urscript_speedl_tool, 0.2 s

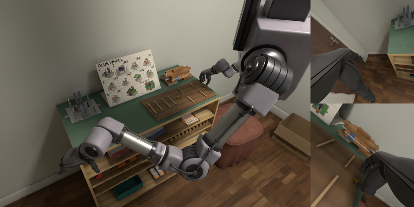R 376 897 1284, 0 100 0, -57 0 82, 34, tips 15 22 124, 23 71 125, 5 71 125, -13 71 122, -33 72 110. L -271 697 438, 0 100 0, 96 0 -26, 96, tips 15 12 123, 26 -105 124, 5 -106 125, -16 -106 122, -40 -102 103. Base. Camera 954, 0 65 76, 100 -1 0

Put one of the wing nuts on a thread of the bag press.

speedl(in_tool([-0.019, -0.004, 0.091, 0.00, 0.00, 0.13]), a=5) # right
rq_move(171) # right
set_thumb([0.000, 0.009, 0.000]) # right
set_index([0.001, -0.007, 0.000]) # right
set_middle([0.000, -0.006, 0.000]) # right
set_ring([0.000, -0.005, 0.000]) # right
set_little([0.002, -0.005, 0.000]) # right
speedl(in_tool([0.000, 0.000, 0.000, 0.00, 0.00, 0.00]), a=5) # left
rq_move(0) # left
set_thumb([0.000, 0.000, 0.000]) # left
set_index([0.000, 0.000, 0.000]) # left
set_middle([0.000, 0.000, 0.000]) # left
set_ring([0.000, 0.000, 0.000]) # left
set_little([0.000, 0.000, 0.000]) # left
set_base([0.000, 0.000, 0.00])
